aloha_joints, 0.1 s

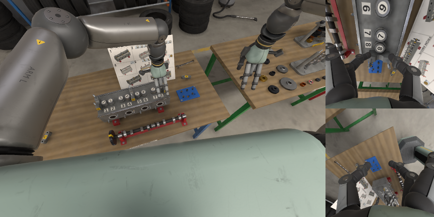R joints 122 65 -126 100 -81 11 -48, 492 -443 314, -1 0 -100, -99 17 1, 42, tips 0 -31 145, 23 103 129, 0 29 147, -23 102 129. L joints 94 -4 -115 65 -68 14 -9, 573 -46 195, 0 0 -100, 99 16 0, 41, tips 0 30 145, 23 -99 132, 0 -28 146, -23 -102 129. Torso joints 856. Base. Camera 118 -11 782, 44 -6 -90, -13 -99 0
[1.636, -0.078, -2.010, 1.135, -1.182, 0.237, -0.161, 0.32, 0.000, 0.030, 0.145, 0.023, -0.099, 0.132, 0.000, -0.028, 0.146, -0.023, -0.102, 0.129, 2.124, 1.135, -2.205, 1.747, -1.411, 0.199, -0.846, 0.33, 0.000, -0.031, 0.145, 0.023, 0.103, 0.129, 0.000, 0.029, 0.147, -0.023, 0.102, 0.129, 0.856, 0.000, 0.000, 0.000]

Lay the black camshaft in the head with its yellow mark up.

[1.674, -0.070, -1.986, 1.156, -1.215, 0.257, -0.155, 0.32, 0.000, 0.030, 0.145, 0.023, -0.104, 0.128, 0.000, -0.028, 0.146, -0.023, -0.103, 0.129, 2.123, 1.134, -2.205, 1.746, -1.411, 0.199, -0.847, 0.33, 0.000, -0.031, 0.145, 0.023, 0.102, 0.129, 0.000, 0.029, 0.147, -0.023, 0.102, 0.129, 0.856, 0.000, 0.000, 0.000]
